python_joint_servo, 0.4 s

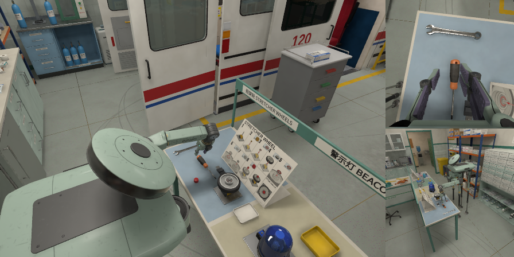R joints -96 110 90 104 94 91 -105, 574 429 112, -5 40 -91, 99 13 0, 44. Torso joints 594. Base. Camera 90 -476 1102, 34 71 -62, 90 -44 -1
arm.servo_j([-1.679, 1.917, 1.570, 1.814, 1.640, 1.594, -1.832])
arm.gripper.move(0.044)
torso.move(0.594)
base.move(0.000, 0.000, 0.000)

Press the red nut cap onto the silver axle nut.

arm.servo_j([-1.745, 1.912, 1.486, 2.113, 1.797, 1.483, -1.625])
torso.move(0.593)
